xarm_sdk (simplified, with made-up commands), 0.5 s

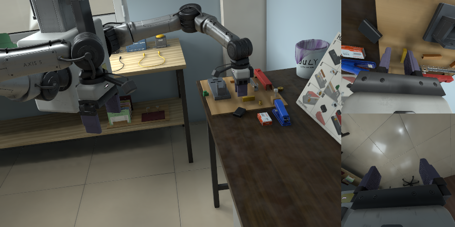R 380 -423 275, 0 0 -100, 0 -100 0, 94. L 613 203 67, 0 0 -100, -35 93 0, 34. Base. Camera 837 -1093 669, -34 82 -46, 94 32 -12
right.set_servo_cartesian([379.7, -422.6, 274.9, -179.9, -0.1, 0.0])
right.set_gripper_position(850)
left.set_servo_cartesian([613.0, 203.1, 67.4, 179.9, 0.0, -159.2])
left.set_gripper_position(306)
base.move(0.0, 0.0, 0.0)

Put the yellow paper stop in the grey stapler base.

right.set_servo_cartesian([379.7, -422.5, 274.7, -179.9, -0.1, -0.1])
left.set_servo_cartesian([635.8, 237.1, 56.4, 180.0, -0.1, -161.0])
